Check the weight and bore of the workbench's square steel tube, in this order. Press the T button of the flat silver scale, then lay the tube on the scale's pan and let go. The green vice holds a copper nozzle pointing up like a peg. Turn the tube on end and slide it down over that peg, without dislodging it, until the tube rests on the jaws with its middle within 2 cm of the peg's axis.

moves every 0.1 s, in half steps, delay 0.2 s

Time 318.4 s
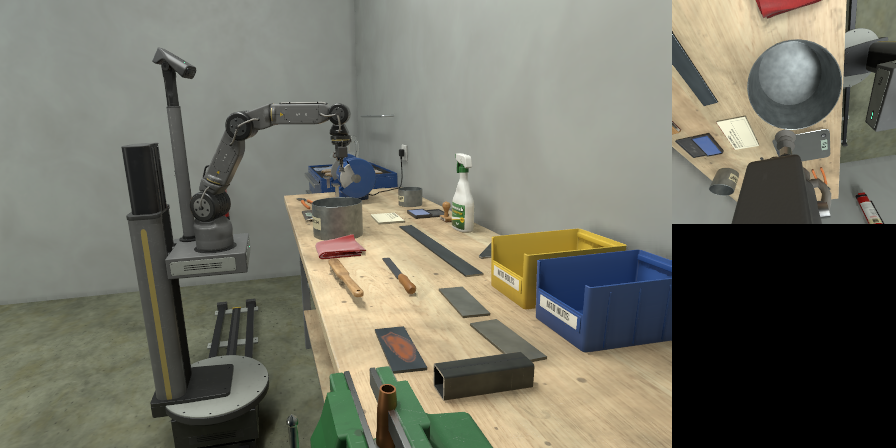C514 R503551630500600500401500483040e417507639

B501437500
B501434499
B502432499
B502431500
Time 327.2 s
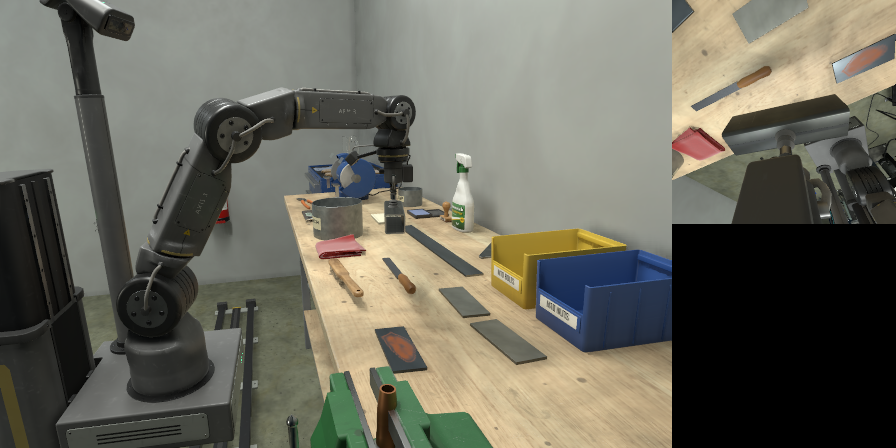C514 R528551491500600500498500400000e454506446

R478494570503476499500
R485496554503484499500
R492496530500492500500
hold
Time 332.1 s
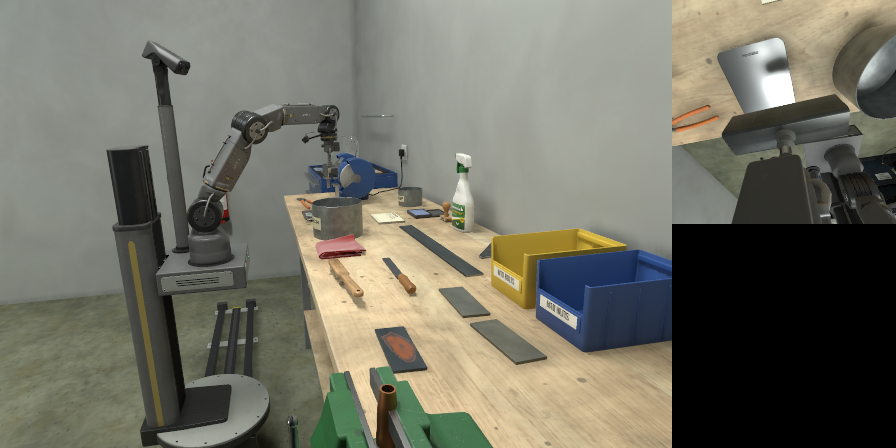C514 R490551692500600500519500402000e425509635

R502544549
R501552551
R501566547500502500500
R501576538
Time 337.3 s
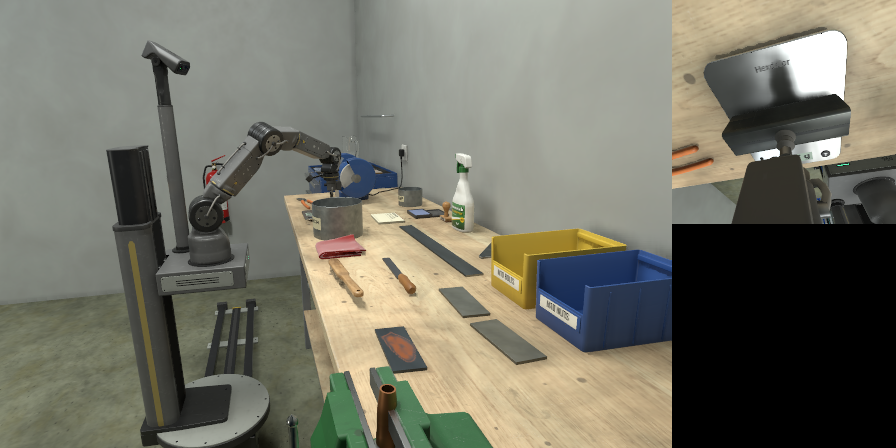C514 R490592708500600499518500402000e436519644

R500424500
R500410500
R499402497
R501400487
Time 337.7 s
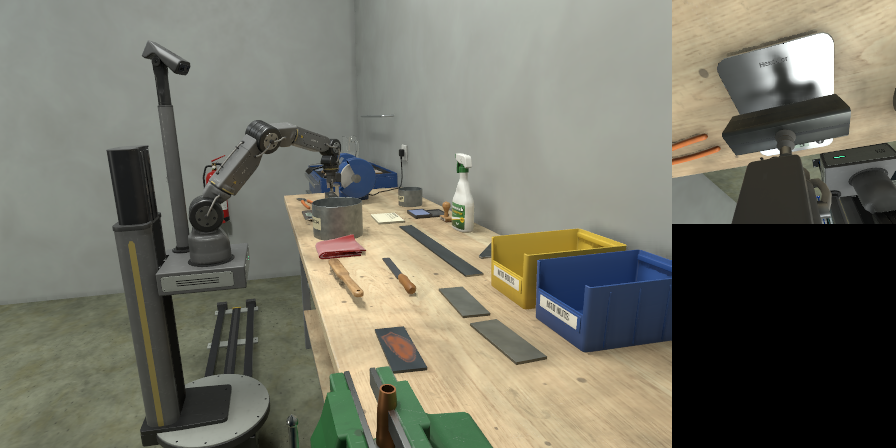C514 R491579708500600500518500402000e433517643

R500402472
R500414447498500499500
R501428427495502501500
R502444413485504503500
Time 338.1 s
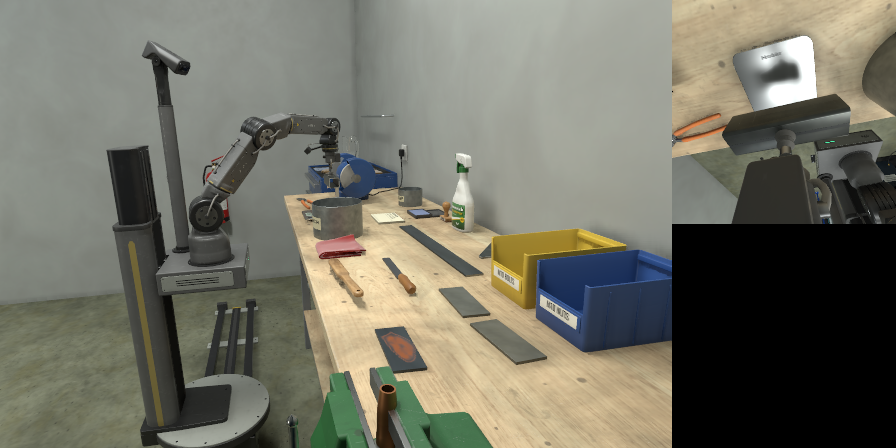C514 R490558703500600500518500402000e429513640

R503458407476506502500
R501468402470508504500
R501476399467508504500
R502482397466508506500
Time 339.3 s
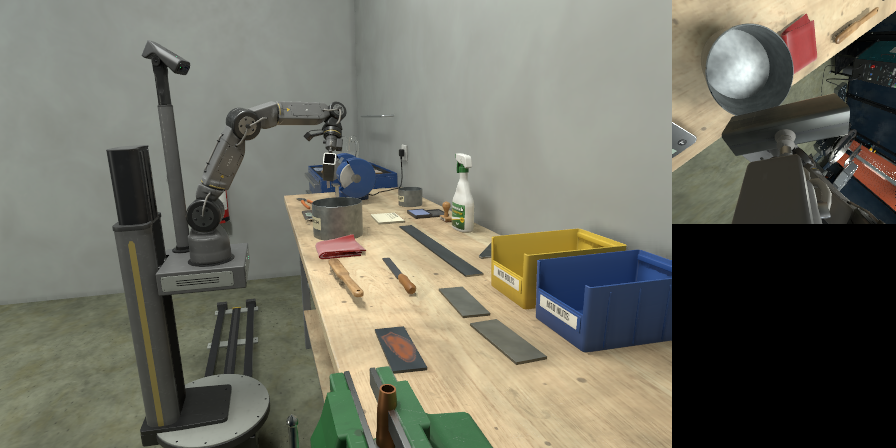C514 R492542639486580441506441419000e420505628

R503496395466508503500
R501494394465508505500
R503494395465508505500
R502494397465510505500
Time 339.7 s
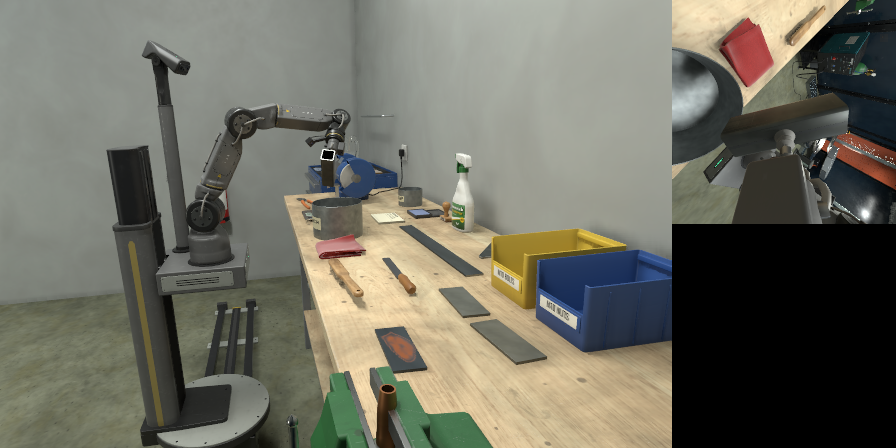C514 R492541615479562424503423436000e419505625

R502496397465508505500
R503496395465508505500
R503494395465508505500
R503496395465508505500
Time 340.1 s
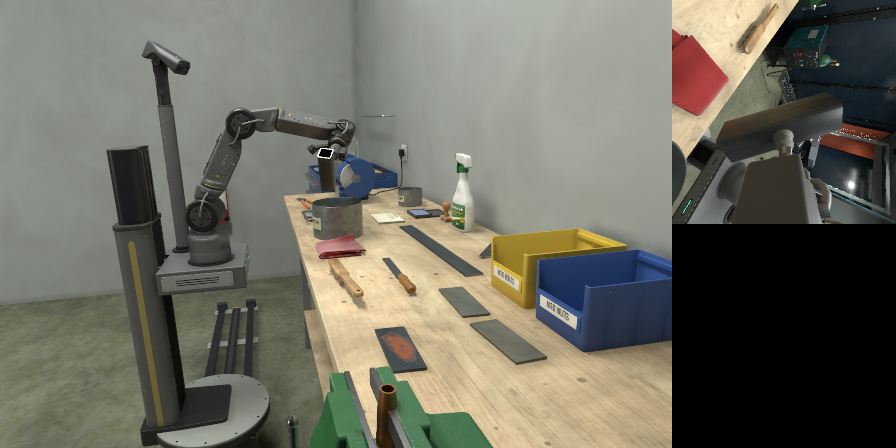C514 R492540592472540413503410457000e421505622

R503496395465508505500e525516473
R503496395464508507500
R504496394464508507500
R503496395465508505500
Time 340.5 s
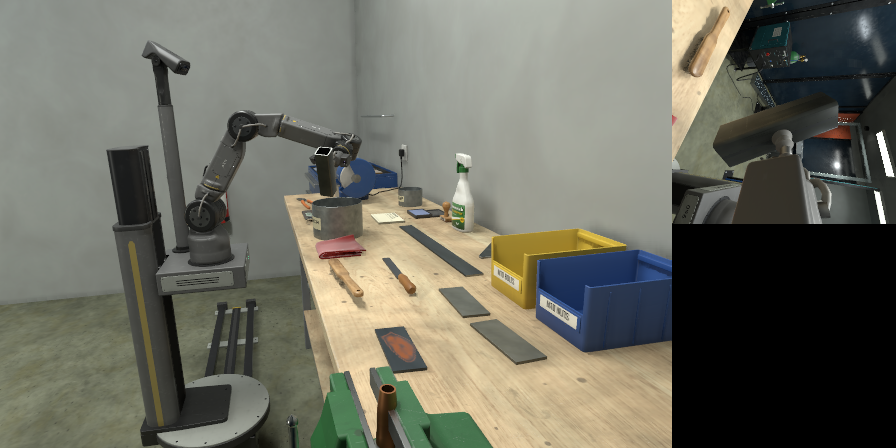C514 R492539569464516408504402481000e427509616

R502496397465508505500
R502496404467506504500
R502496413472504505500
R502496429478504506500
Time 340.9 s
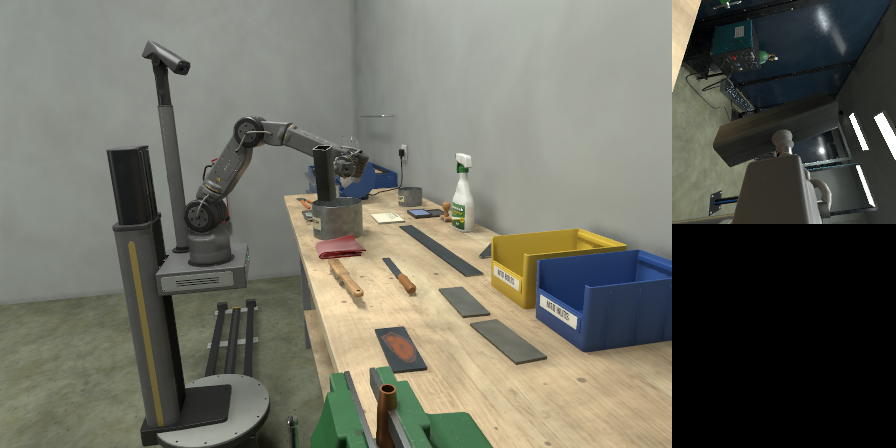C514 R493538547458491410507400506000e434515610

R501498445484502504500
R502500469
R500498488497500501500
hold
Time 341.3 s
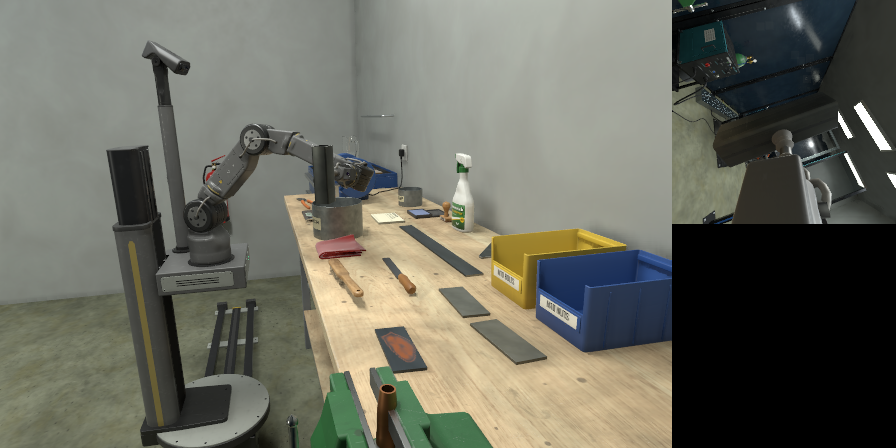C514 R493537533456478413510402520000e438519606

hold
B500499500
B500496500
R500500500497500501500 B500491500
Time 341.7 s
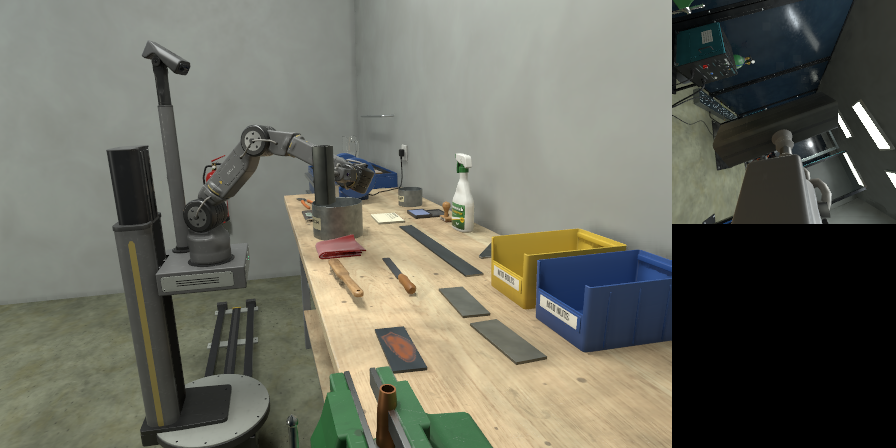C514 R493537532456478413510402520000e438519606

B500484500
B500476500
B501469500
B501464500
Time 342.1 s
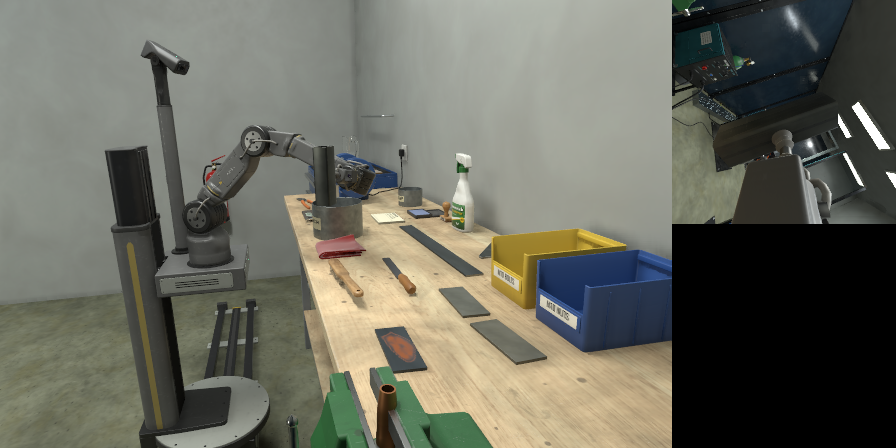C514 R494538526456477413510403520000e440519599

B500459500
B501453500
B501448501
B501443501
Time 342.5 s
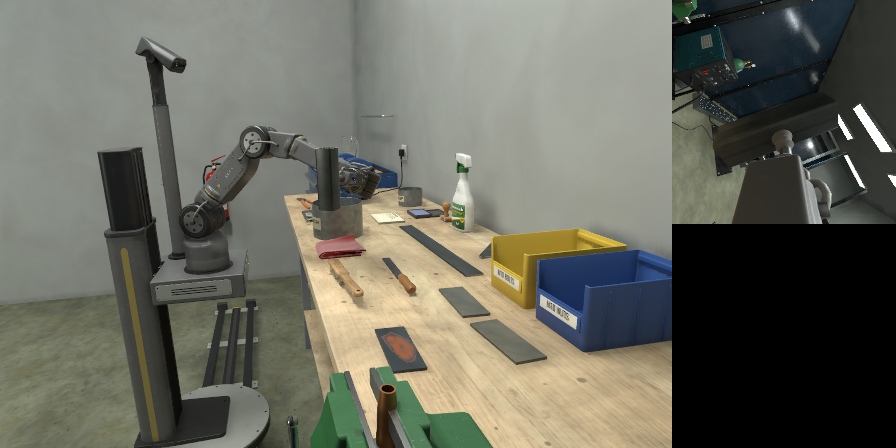C514 R497537508456477413510403520000e443519582

B501440500
B501437500
B502434500
B501431500
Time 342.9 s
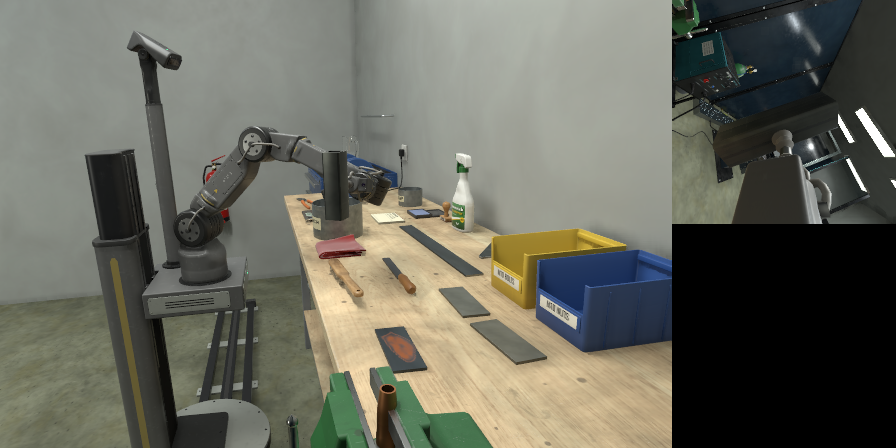C514 R502538482456477413510403520000e448519556

B501429501
B501429501
R502498501 B501429500
B501429500
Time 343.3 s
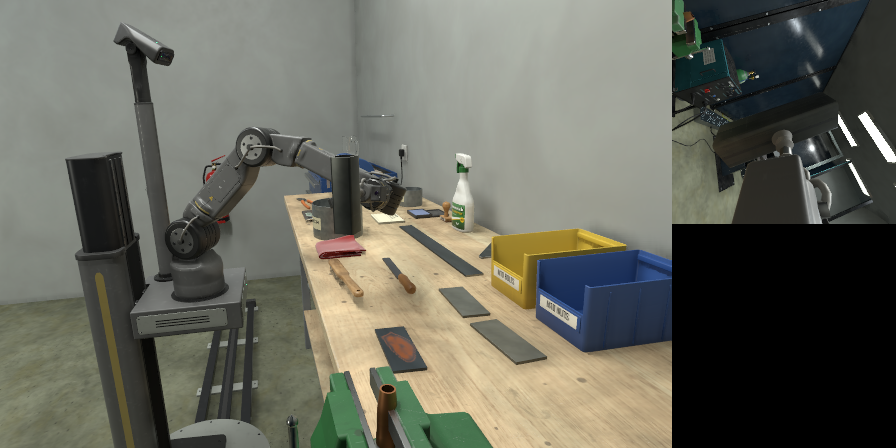C514 R508538452456477413510403520000e453519525

B501431500
B501433500
B501435501
B501437501
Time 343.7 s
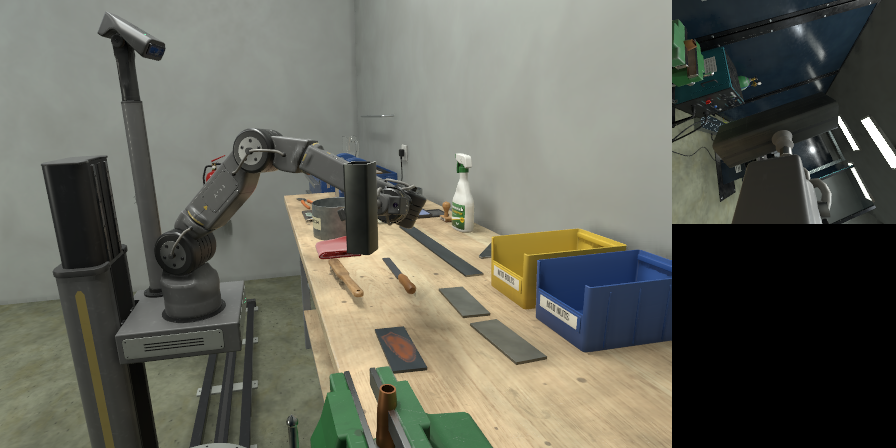C514 R513537421456477413510403520000e458519495

B501441500
B501446500
B500450500
B501455500
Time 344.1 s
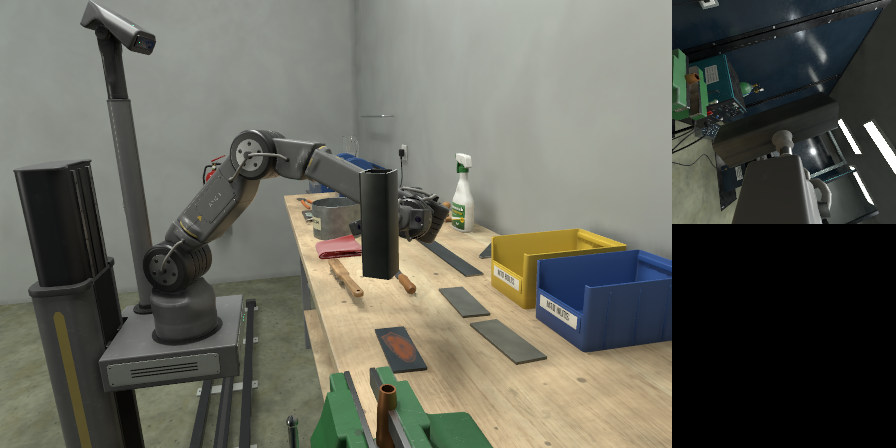C514 R518538395456477413510403520000e463519469

B501461500
B500467500
B500474500
B500480501
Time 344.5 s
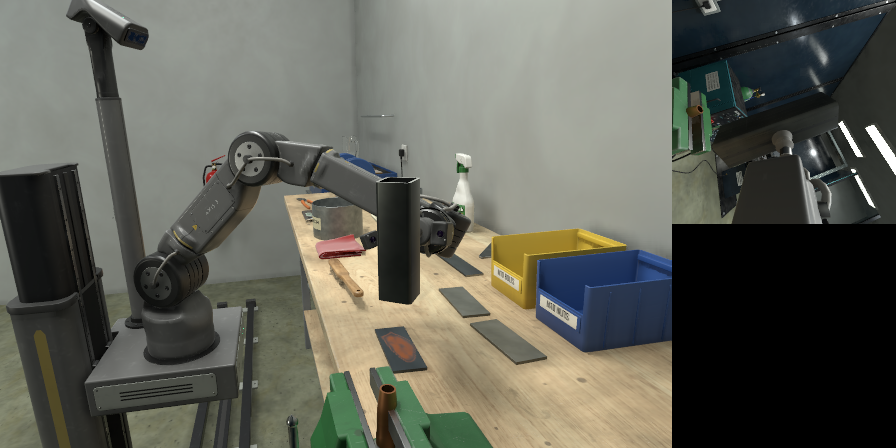C514 R521537378456477413510403520000e466519451

B501486501
B501493500
hold
hold
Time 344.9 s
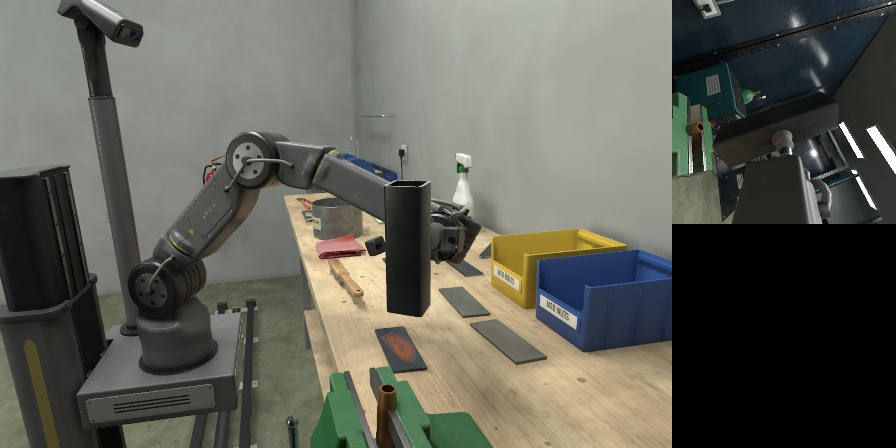C514 R522538371456477413510403520000e467519445

hold
hold
hold
R487502479
R475506455
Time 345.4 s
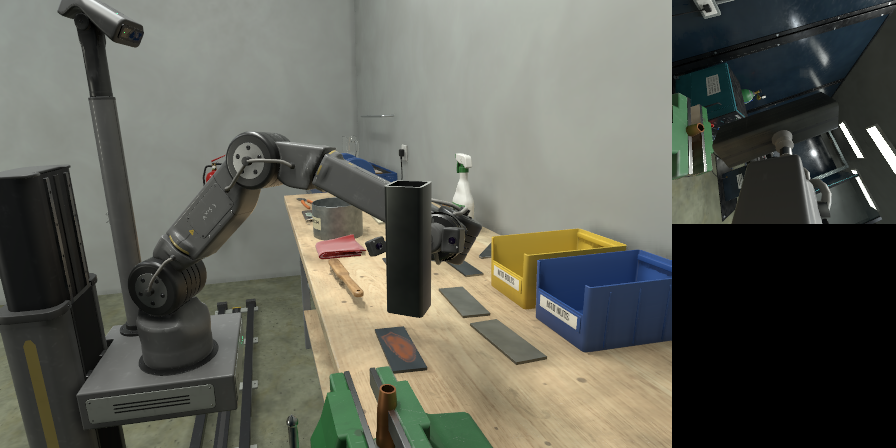C514 R522537372456477413510403520000e467519445

R468508440497500501500
R468512440497500501500
R473520450
R481526466
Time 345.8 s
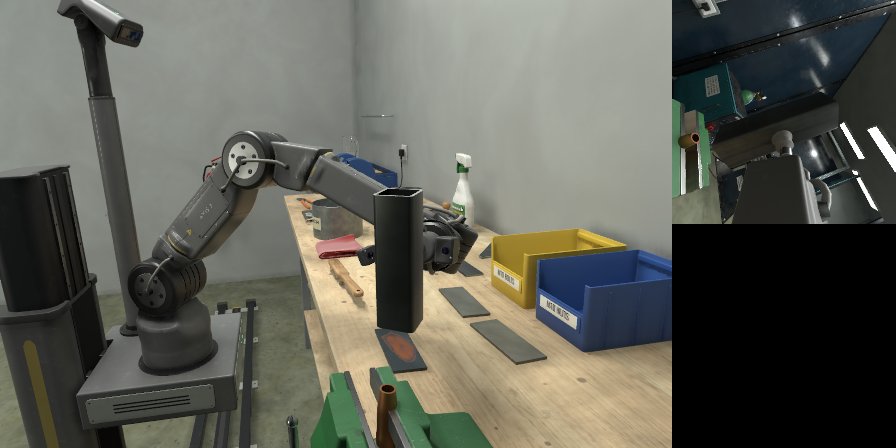C514 R517539362456477413510403521000e466519441

R491526483
R496520495
R497512501
hold
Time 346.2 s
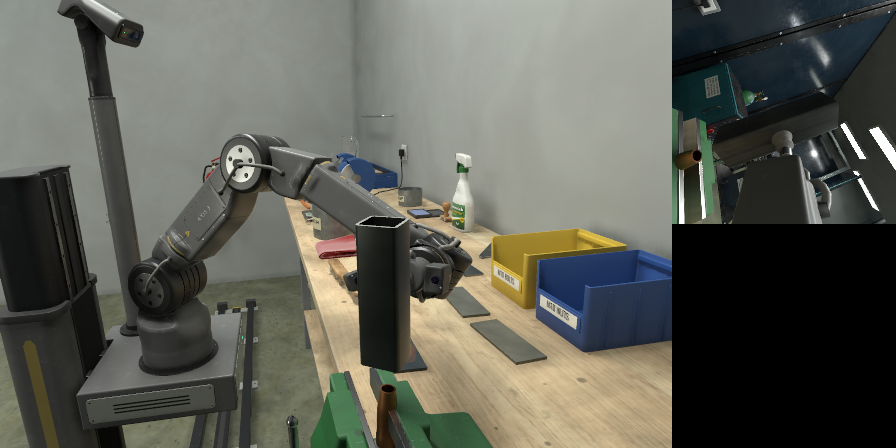C514 R513545355456477413510403521000e467521439

hold
hold
hold
R499508497
R499518497
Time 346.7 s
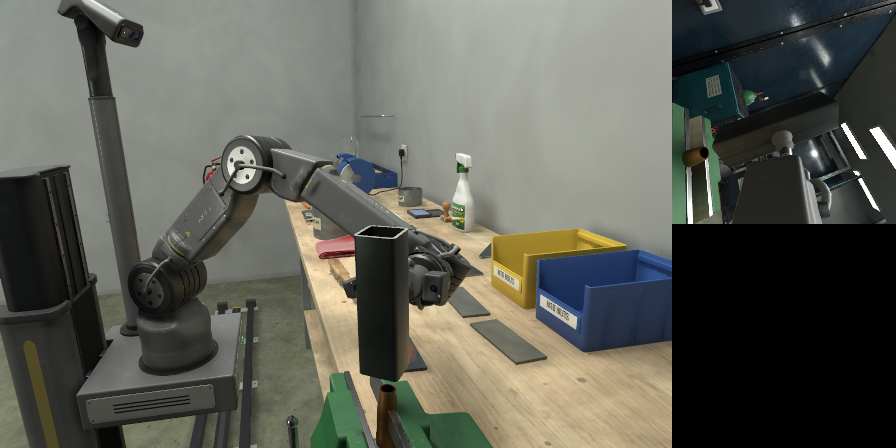C514 R513546355456477413510403521000e467521439

R499526497
R498526499
R498526499
R500524500
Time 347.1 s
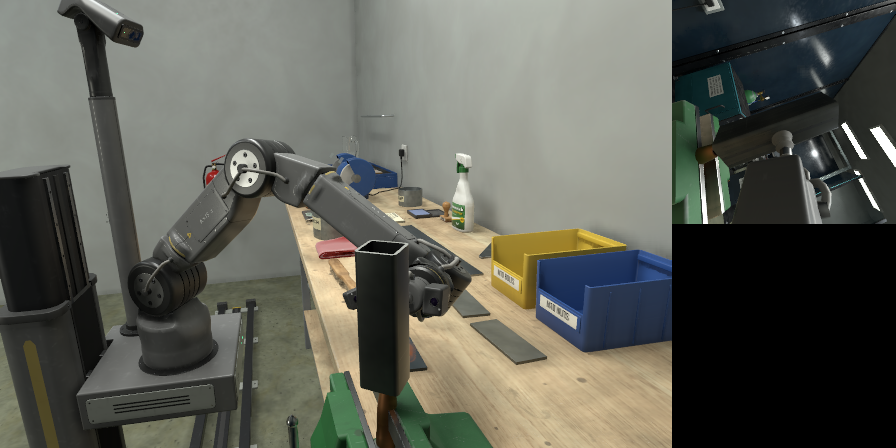C514 R513551355456477413510403521000e469523438

R499520502
R499516502
R500510500
R500506500
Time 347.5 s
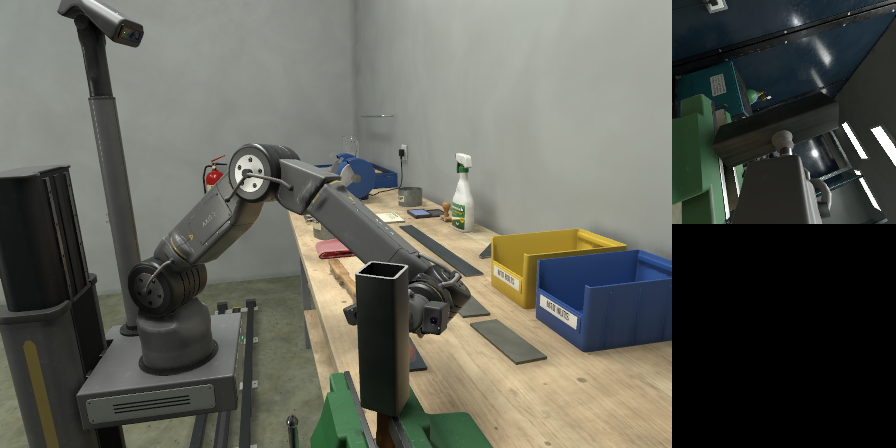C514 R513556355456477413510403521000e470525438

R498504499
hold
hold
R500504500500500500530
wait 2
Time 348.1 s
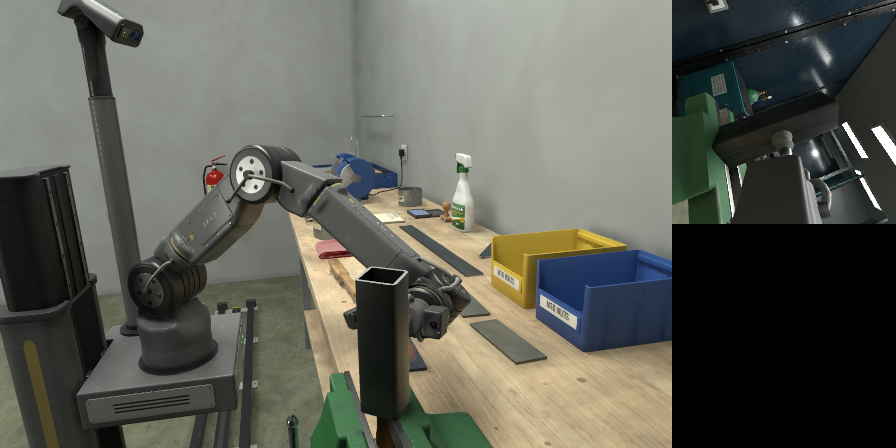C514 R513557355456477413510403521000e470525438

hold
hold
hold
hold
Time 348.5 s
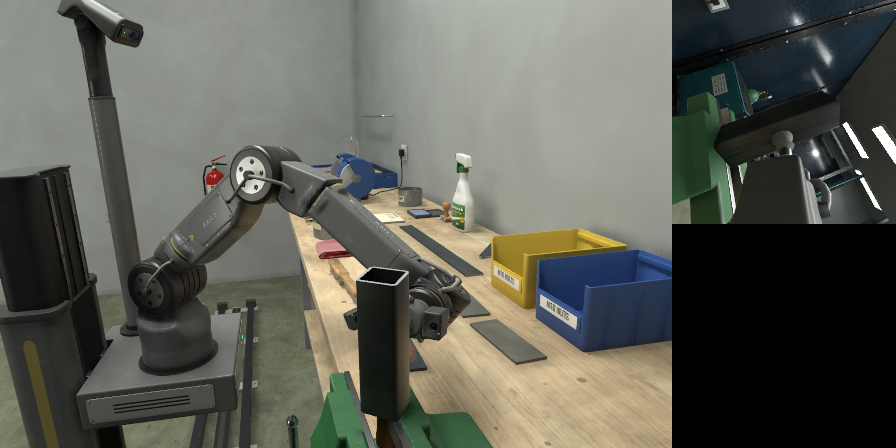C514 R513558355456477413510403521040e471525438

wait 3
R502500504
R505500512
R510500522
R518500533
R523496544e504500509
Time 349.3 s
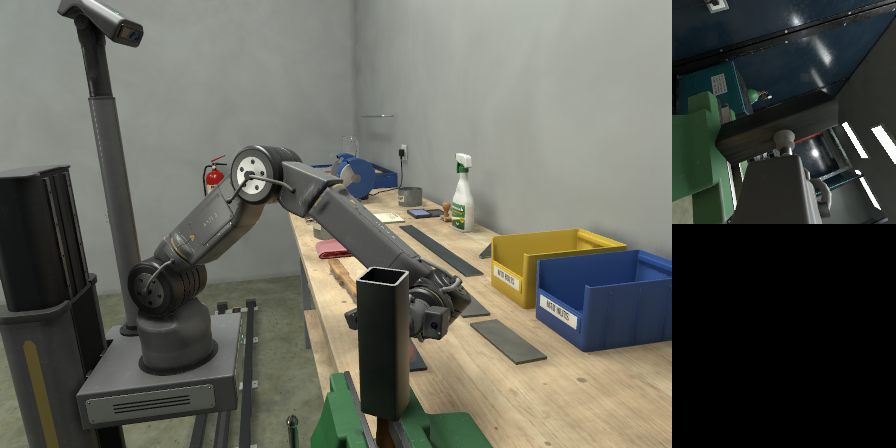C514 R514558357456477413510403521040e471525439

R527490553
R526484554
R528480555
R525478549
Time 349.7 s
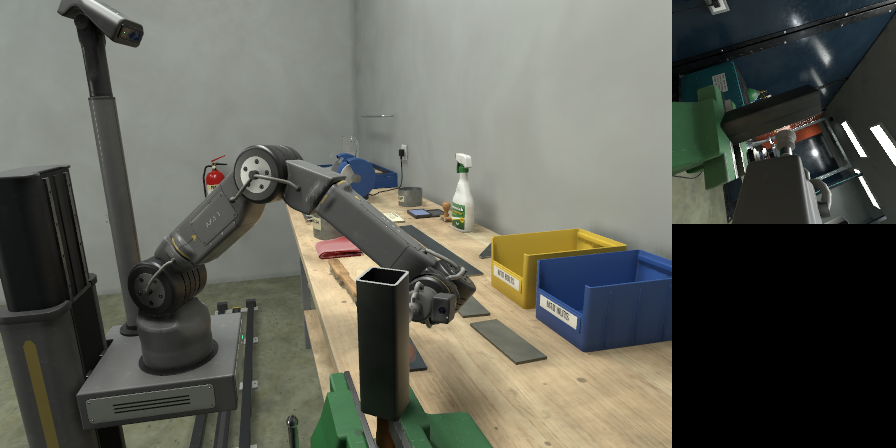C514 R519556367456477413510403521040e472525442

R520478542
R516484532
R512488523
R507494511
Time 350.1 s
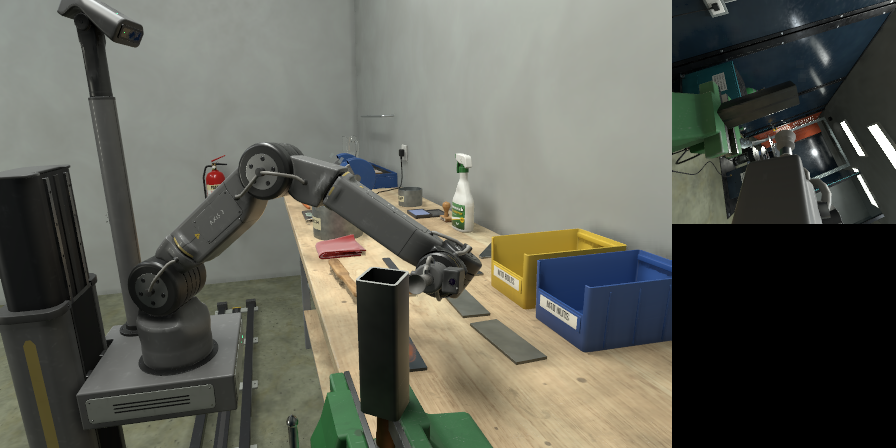C514 R524551377456477413510403521040e472524447

R502498504
hold
hold
R500500500
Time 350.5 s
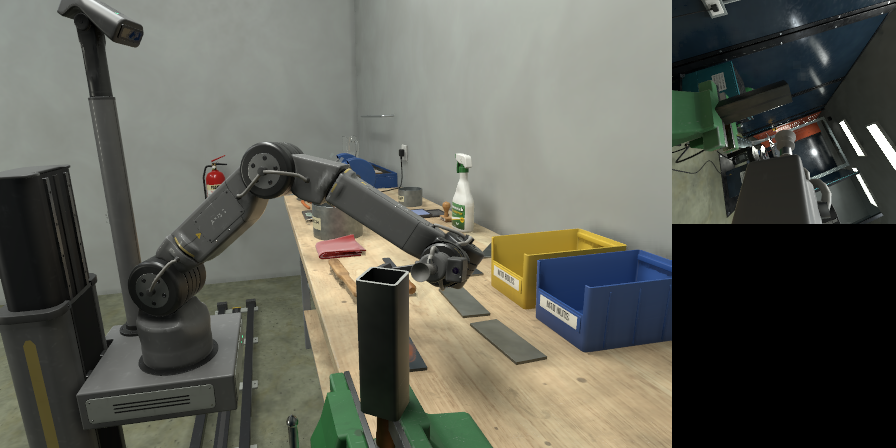C514 R526550379456477413510403521040e472524447

hold
hold
hold
hold
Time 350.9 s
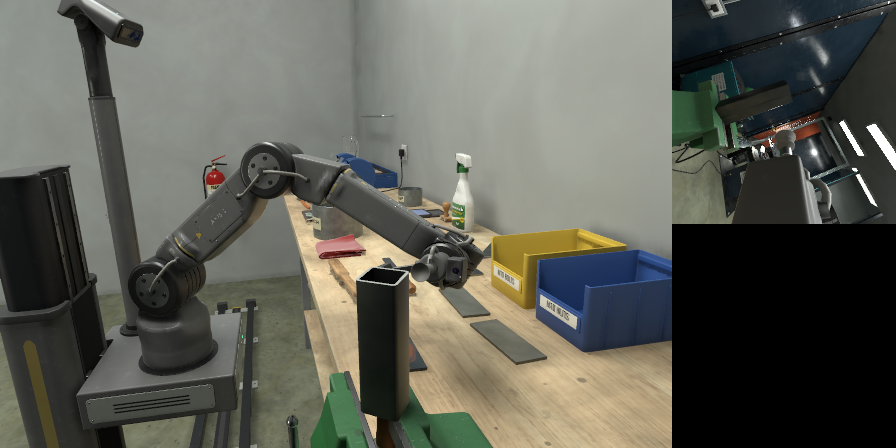C514 R526550380456477413510403521040e472524447

hold
hold
